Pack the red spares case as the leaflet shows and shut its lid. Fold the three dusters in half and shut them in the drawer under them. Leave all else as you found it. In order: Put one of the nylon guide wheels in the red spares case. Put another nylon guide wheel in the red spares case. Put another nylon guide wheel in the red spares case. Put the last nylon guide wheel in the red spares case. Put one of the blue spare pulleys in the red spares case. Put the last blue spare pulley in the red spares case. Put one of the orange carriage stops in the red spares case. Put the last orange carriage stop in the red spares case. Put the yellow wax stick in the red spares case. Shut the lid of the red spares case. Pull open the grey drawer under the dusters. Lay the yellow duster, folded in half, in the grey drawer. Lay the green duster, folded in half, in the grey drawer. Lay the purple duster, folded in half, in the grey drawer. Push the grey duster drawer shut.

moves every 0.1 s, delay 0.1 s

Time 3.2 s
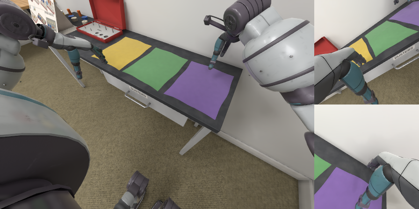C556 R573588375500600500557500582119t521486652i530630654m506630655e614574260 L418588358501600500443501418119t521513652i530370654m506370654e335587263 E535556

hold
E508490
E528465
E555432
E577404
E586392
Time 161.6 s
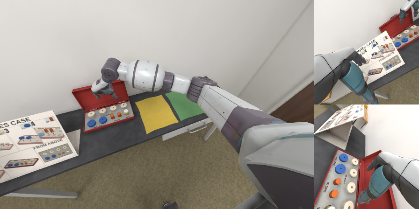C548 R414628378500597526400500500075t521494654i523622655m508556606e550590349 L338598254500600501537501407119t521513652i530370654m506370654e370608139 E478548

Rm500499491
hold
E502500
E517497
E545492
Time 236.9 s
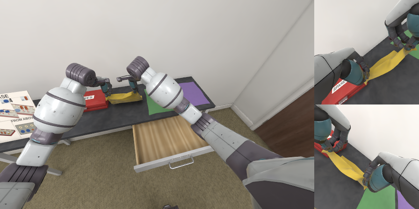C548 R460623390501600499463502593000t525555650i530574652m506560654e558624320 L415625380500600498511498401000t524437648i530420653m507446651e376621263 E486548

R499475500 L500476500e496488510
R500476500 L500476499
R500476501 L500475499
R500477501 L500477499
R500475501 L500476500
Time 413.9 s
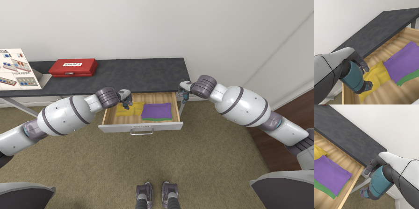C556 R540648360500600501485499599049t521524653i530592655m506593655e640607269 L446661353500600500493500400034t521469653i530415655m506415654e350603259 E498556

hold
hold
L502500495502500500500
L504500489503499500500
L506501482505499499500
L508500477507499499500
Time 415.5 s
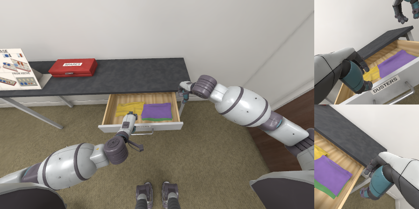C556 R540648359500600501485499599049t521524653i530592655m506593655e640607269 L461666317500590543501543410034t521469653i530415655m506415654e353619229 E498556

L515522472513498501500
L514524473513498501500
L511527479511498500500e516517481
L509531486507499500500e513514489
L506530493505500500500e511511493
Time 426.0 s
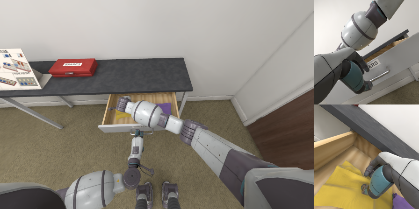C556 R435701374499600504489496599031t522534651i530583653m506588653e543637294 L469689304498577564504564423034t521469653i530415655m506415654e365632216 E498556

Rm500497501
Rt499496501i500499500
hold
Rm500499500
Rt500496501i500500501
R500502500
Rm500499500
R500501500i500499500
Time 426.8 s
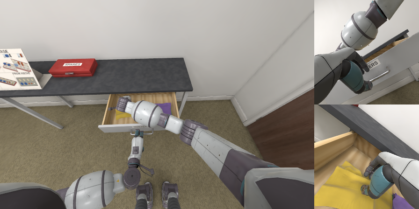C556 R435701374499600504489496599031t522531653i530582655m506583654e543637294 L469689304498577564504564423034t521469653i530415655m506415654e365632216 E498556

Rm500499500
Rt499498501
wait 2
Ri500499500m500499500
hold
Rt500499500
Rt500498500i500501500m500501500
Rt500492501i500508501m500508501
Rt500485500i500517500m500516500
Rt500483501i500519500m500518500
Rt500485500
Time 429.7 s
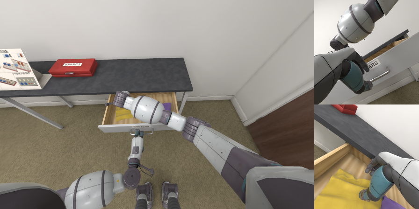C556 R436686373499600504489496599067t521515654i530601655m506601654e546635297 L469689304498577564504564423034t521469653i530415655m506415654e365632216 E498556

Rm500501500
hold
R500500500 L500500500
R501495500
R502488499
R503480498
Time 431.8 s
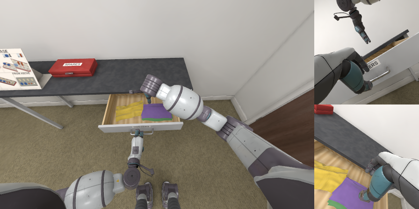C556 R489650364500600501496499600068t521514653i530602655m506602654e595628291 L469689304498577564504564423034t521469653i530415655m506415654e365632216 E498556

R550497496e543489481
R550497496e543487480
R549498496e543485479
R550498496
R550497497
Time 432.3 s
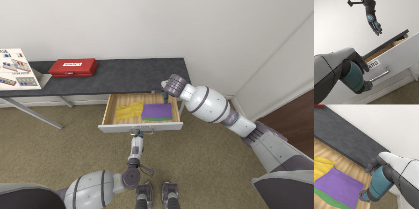C556 R516648362500600501495499600068t521514653i530602655m506602654e619621280 L469689304498577564504564423034t521469653i530415655m506415654e365632216 E498556

R549498496
R545497497
R539497497e532478481
R531498498
R523499499
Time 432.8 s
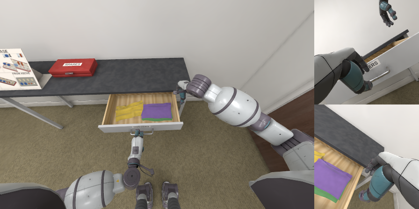C556 R540647360500600501496499600068t521514653i530602655m506602654e637610268 L469689304498577564504564423034t521469653i530415655m506415654e365632216 E498556

R513500499
R506500500
hold
hold
hold
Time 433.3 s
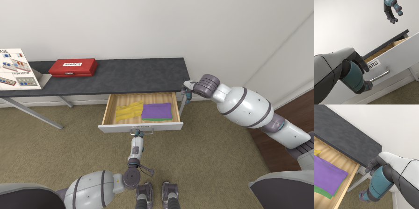C556 R545647360500600500496500600068t521514653i530602655m506602654e640608266 L469689304498577564504564423034t521469653i530415655m506415654e365632215 E498556

L500501501
L500503502
L500504503
L500505504
L500505504
L501504503
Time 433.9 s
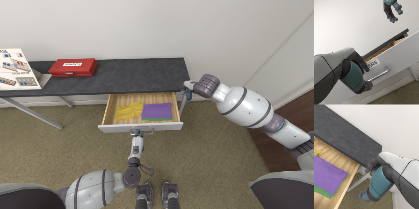C556 R545647360500600500496500600068t521514653i530602655m506602654e640608266 L469691305498577564504564423034t521469653i530415655m506415654e366633216 E498556

L501504503
L500505504
L499505504
L500504503
L500504503
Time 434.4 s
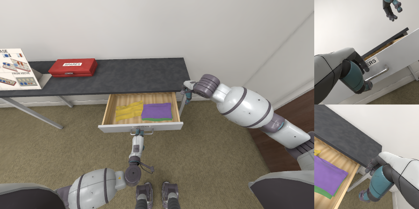C556 R545647360500600500496500600068t521514653i530602655m506602654e640608266 L469693307498577564504564423034t521469653i530415655m506415654e367633217 E498556

L500504504
L500505504
L500505503
L500505503500500501500
L500504504
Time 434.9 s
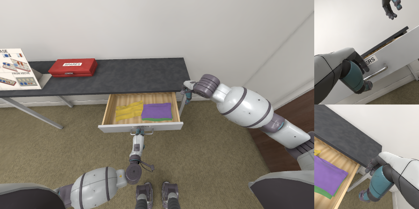C556 R545647360500600500496500600068t521514653i530602655m506602654e640608266 L469695309498577564504564423034t521469653i530415655m506415654e368634218 E498556

L500504504
L500504503
L500503502
hold
hold
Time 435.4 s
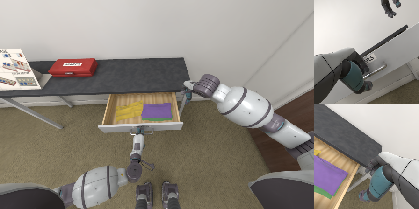C556 R545647360500600500496500600068t521514653i530602655m506602654e640608266 L469697311497577564503564423034t521469653i530415655m506415654e369635218 E498556

L500500500t500499500i500502500
Lt500496500i500505500m500503500
Lt500495500i500506500m500504500
Lt500495500i500506500m500504500
Lt500496500i500506500m500504500
Lt500496500i500506500m500504500
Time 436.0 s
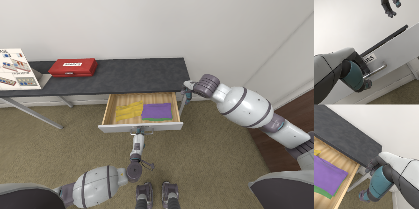C556 R545647360500600500496500600068t521514653i530602655m506602654e640608266 L469697311497577564503564423022t521464653i530423655m506419654e369635218 E498556

Lt500496500i500506500m500504500
Lt500496500i500507499m500504500
Lt500495500i500501499m500504500
Lt500495500m500504500
Lt500495500m500504500
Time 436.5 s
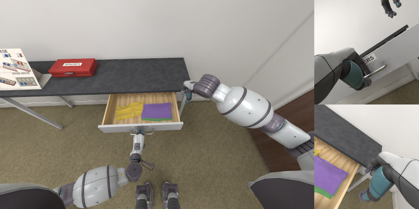C556 R545647360500600500496500600068t521514653i530602655m506602654e640608266 L469697311497577564503564423011t521457653i530426655m506425654e369635218 E498556

Lt500495500m499500500
Lt500498499i500502499m500501499
Lt501490496i500508497m500504498
Lt502482493i499514495m501507497
Lt502478492i499516495m500508497
Li499515495
hold
Lm501507497
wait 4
L500500499
hold
hold
L500500501
L500500503
L500500506
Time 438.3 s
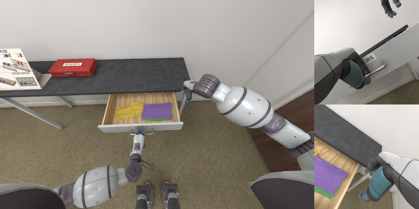C556 R545647360500600500496500600068t521514653i530602655m506602654e640608266 L469697311497577564503564423006t521454653i529427654m506427654e369635218 E498556

L500500510e500499508
R500500500 L499500515
L499500518
L499500521
L499500524
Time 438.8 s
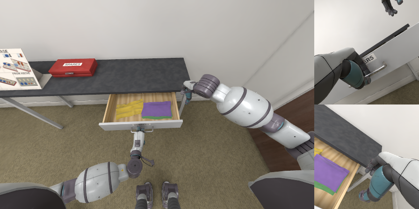C556 R545647360500600500496500600068t521514653i530602655m506602654e640608266 L468698317497577564503564423006t521454653i529428654m506427654e370636222 E498556

L499500528e503501516
L499500530e503501518
L499500533e504501518
L499500534e505502518
L499500534e505502518
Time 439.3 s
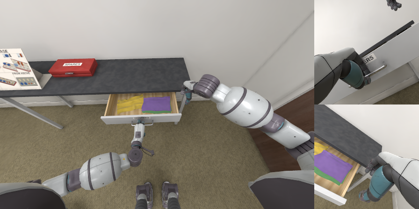C556 R545647360500600500496500600068t521514653i530602655m506602654e640608266 L468698332497577564503564423006t521454653i529428654m506427654e372636231 E498556

L500500533e506501518
L500500533e506501518
L499500534
L500500534
L500500534500501500500
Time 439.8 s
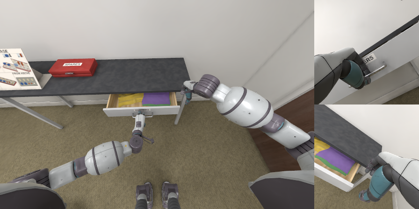C556 R545647359500600500496500600068t521514653i530602655m506602654e640608266 L467697350497577564504564423006t521454653i529428654m506427654e375637240 E498556

L500500533e507499519
L500500531e507499520
L500500530e508500518
L501500529e508500517
L501500527e508500516
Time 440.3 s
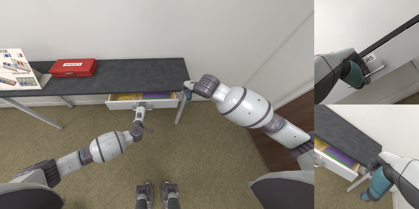C556 R545647360500600500496500600068t521514653i530602655m506602654e640608266 L466697366497577564503564423006t521454653i529428654m506427654e379637249 E498556

L501500525e508500514
L501500521e507500512
L501500519e506500511
L501500516e505500510
L502500513e505500508
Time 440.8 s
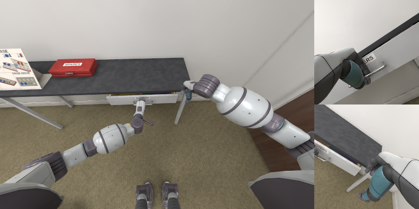C556 R545647359500600500496500600068t521514653i530602655m506602654e640608266 L466697378497577564503564423006t521454653i529428654m506427654e382637255 E498556

L502500510e504500506
L502500508e503500505
hold
hold
hold
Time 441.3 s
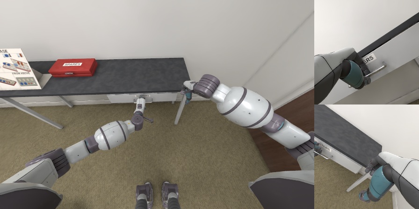C556 R545647359500600500496500600068t521514653i530602655m506602654e640608266 L465697382497577564503564423006t521454653i529428654m506427654e383637257 E498556

hold
L502501501
L502501503
L502500505
L502500506
L502500505
L502500504
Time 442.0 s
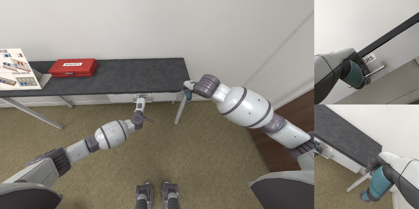C556 R545647359500600500496500600068t521514653i530602655m506602654e640608266 L465697384497577564503564423006t521454653i529428654m506427654e384637258 E498556

L502500504
hold
L502500503t504479492
L502500503
L502500503
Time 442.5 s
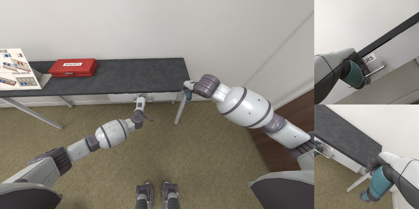C556 R545647360500600500496500600068t521514653i530602655m506602654e640608266 L465697385497577564503564423006t521454653i529428654m506427654e384637259 E498556

L502500503
L502501504
L502501504
L501500500
hold
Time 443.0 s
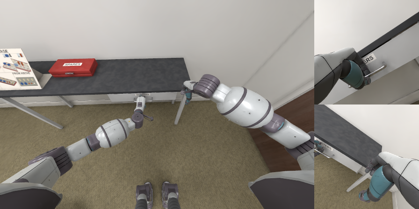C556 R545646360500600500496500600068t521514653i530602655m506602654e640608266 L465697386497577564503564423006t521455653i529428654m506428654e384637259 E498556

L502501501
hold
hold
hold
L500500500
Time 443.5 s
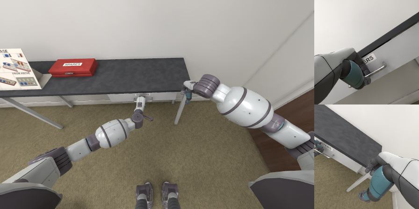C556 R545647360500600500496500600068t521514653i530602655m506602654e640608266 L465697386497577564503564423006t521455653i529428654m506428654e384637259 E498556

hold
hold
hold
L500500500
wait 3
Lt503480493i500512496m500505498
Lt501491497i500505498m500502499
Lt500501500i499500500m500500499
Li500499500m500499500
Lt500501500
Li500499500m500499500
Lt500501500i500498500m500498500
Lt500507500i500494500m500494500
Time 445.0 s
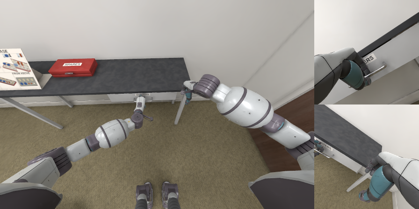C556 R545647359500600500496500600068t521514653i530602655m506602654e640608266 L465697385498577564503564423011t521457653i529425654m506425654e384637259 E498556

Lt501512500i500491500m500491501
Lt501511500i500491500m500491500
Lm500495500
hold
Lt500501500
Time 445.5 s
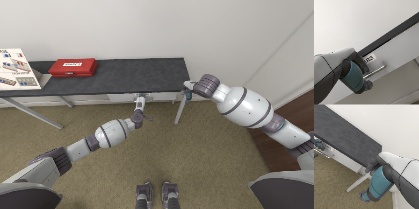C556 R545647359500600500496500600068t521514653i530602655m506602654e640608266 L465697385498577564503564423034t522469653i529415654m506415654e384637259 E498556

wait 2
L502495496
L503490492
L502487490
L501487489
L501488489
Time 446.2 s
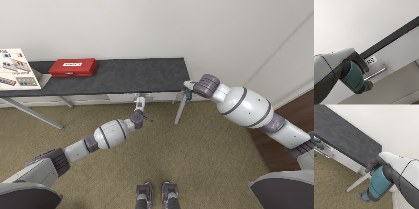C556 R545647359500600500496500600068t521514653i530602655m506602654e640608266 L466693382498577564503564423034t522469653i529415654m506415654e382636257 E498556

L501489490
L500493494
hold
L500500500
hold
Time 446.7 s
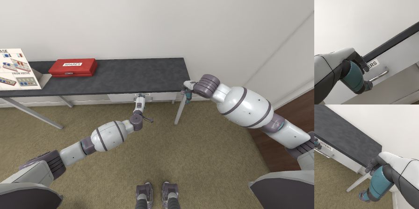C556 R545647359500600500496500600068t521514653i530602655m506602654e640608266 L466689379498577564503564423034t522469653i529415654m506415654e380636255 E498556

hold
hold
L499496496t500504500i501496500m500495500e496497501
L498491492t500507500i501493500m500492500
L496486487t500510500i500490500m500489500
L494483482t500511500i500489500m500489500
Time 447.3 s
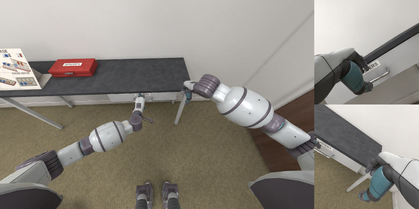C556 R545647359500600500496500600068t521514653i530602655m506602654e640608266 L465686375498577564503564423047t521476653i530408655m506408654e377634253 E498556

L492478478t500512500i500489500m500489500
L491475475t500512500i500489500m500489500e479487488
L487475475497500500500t500510500i500491500m500491500e476483490
L484476476494500500500t500506500e474480491
L481478477492500500500e473477492
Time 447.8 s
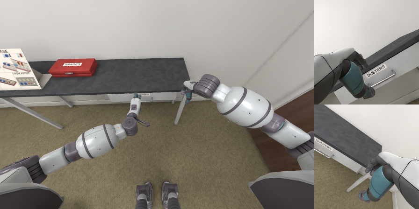C556 R545647359500600500496500600068t521514653i530602655m506602654e640608266 L459673362498579561503561421079t521492653i530393655m506392654e365626247 E498556

L480478477491500500500e473475493
L479478477491500500500e473473493
L479479477491500500500e474472493
L482480480492500500500e478473494
L485484483492500500500
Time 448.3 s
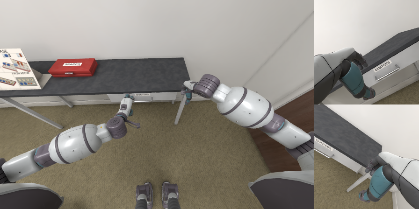C556 R545646359500600500496500600068t521514653i530602655m506602654e640608266 L449662349498588548503548412080t521492653i530392655m506392654e351612243 E498556

L488488488494499500500
L491492491496499500500
L496495495498500500500
L499498499
hold
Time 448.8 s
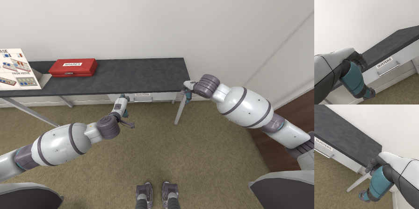C556 R545647360500600500496500600068t521514653i530602655m506602654e640608266 L445658345498590543504543410080t521492653i530392655m506392654e347607242 E498556

hold
hold
hold
hold
hold
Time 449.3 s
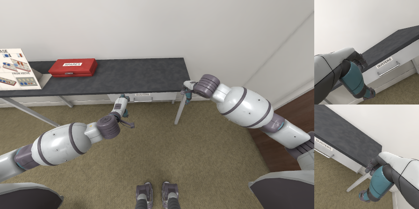C556 R545647359500600500496500600068t521514653i530602655m506602654e640608266 L445658345498590543504543410080t521492653i530392655m506392654e347607242 E498556

hold
hold
hold
hold
hold
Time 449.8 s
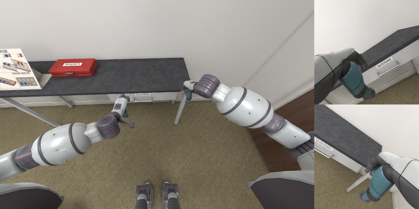C556 R545647359500600500496500600068t521514653i530602655m506602654e640608266 L445658345498590543504543410080t521492653i530392655m506392654e347607242 E498556

done
